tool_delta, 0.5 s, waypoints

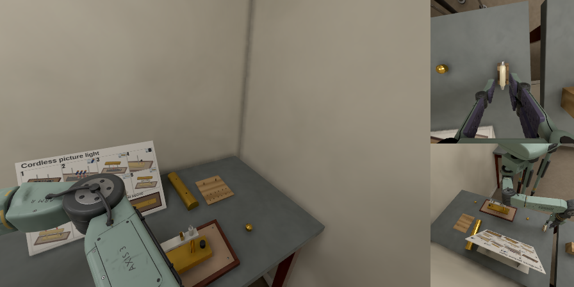R -559 431 63, 1 100 0, -95 1 -31, 28. Base. Camera 518, 0 41 91, 100 0 0

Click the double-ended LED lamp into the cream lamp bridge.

R499501510499500500500 B500500500
